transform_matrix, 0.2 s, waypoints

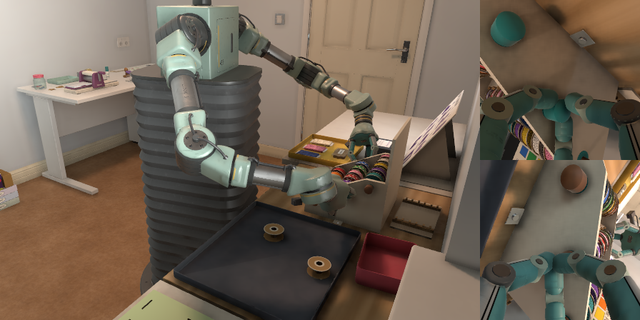R 520 -236 93, 21 83 -52, 12 50 86, 2, tips 0 -13 147, 6 -4 142, -6 -3 142. L 582 33 90, 13 -75 -65, 45 63 -63, 14, tips 0 14 145, 14 -2 144, -16 -4 144. Base. Camera 540 -1203 594, -28 88 -39, 95 31 1
right matrix: -0.970 0.121 0.213 0.520 0.245 0.504 0.829 -0.236 -0.008 0.855 -0.518 0.093; gripper: 0.002; thumb: 0.000 -0.013 0.147; index: 0.006 -0.004 0.142; middle: -0.006 -0.003 0.142
left matrix: -0.880 0.455 0.135 0.582 0.213 0.632 -0.745 0.033 -0.424 -0.628 -0.653 0.090; gripper: 0.014; thumb: 0.000 0.014 0.145; index: 0.014 -0.002 0.144; middle: -0.016 -0.004 0.144
base: 0.000 0.000 0.000

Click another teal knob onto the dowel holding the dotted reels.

right matrix: -0.970 0.120 0.213 0.519 0.245 0.497 0.833 -0.233 -0.006 0.860 -0.511 0.092; gripper: 0.000; thumb: 0.000 -0.008 0.145; index: 0.005 0.005 0.145; middle: -0.005 0.004 0.145
left matrix: -0.881 0.458 0.122 0.581 0.218 0.620 -0.754 0.028 -0.420 -0.637 -0.646 0.090; gripper: 0.000; thumb: 0.000 -0.005 0.135; index: -0.009 0.006 0.129; middle: 0.009 0.005 0.130
